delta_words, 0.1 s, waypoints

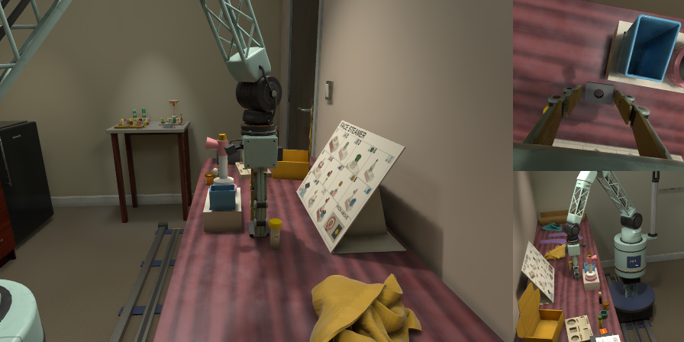R 6 386 806, 0 100 0, -10 0 100, 86. Base. Camera 423, 0 29 96, 100 0 0

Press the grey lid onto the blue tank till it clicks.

R down 6 tipaway 0 B500500500
